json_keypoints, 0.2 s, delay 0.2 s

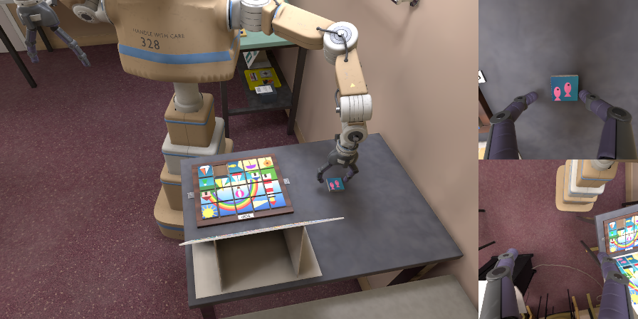R 352 -209 434, 0 0 -100, 0 100 0, 126, tips 0 -74 146, 0 74 147. L 344 596 39, 0 -2 -100, -19 98 -2, 67, tips 0 42 146, 0 -41 146. Base. Camera 1008 372 860, -65 -10 -75, -14 99 -1
{"right": {"points": [351.6, -209.0, 554.4, 351.5, -282.0, 434.4, 351.6, -135.9, 434.4], "thumb": [0.0, -74.4, 146.1], "index": [0.0, 73.6, 146.7]}, "left": {"points": [344.1, 597.8, 159.4, 336.1, 638.3, 38.7, 352.7, 553.1, 40.2], "thumb": [0.0, 42.2, 145.7], "index": [0.0, -41.2, 146.3]}, "base": [0.0, 0.0, 0.000]}

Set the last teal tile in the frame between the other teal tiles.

{"right": {"points": [351.5, -209.0, 554.4, 351.4, -282.1, 434.4, 351.5, -136.0, 434.3]}, "left": {"points": [342.1, 607.7, 154.0, 333.8, 650.6, 34.0, 349.8, 564.9, 34.0], "thumb": [0.0, 42.4, 145.7], "index": [0.0, -41.6, 146.3]}}
